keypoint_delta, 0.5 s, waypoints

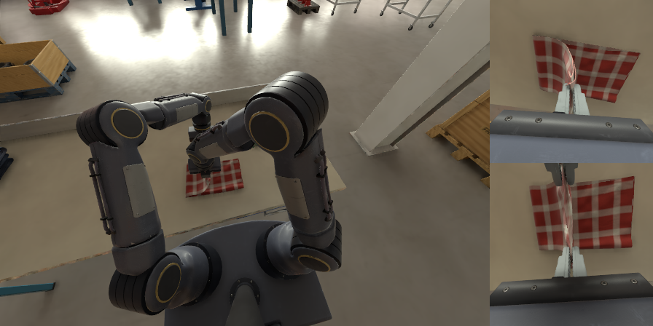R -159 602 330, -14 98 16, 98 11 18, 4. L -180 601 444, -7 97 -25, 98 12 18, 6. Base. Head -12 57. Camera 1570, 0 84 54, 100 0 0

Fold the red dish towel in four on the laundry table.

R574539514454486491460497492 L574539514453495491464488493 B500500500
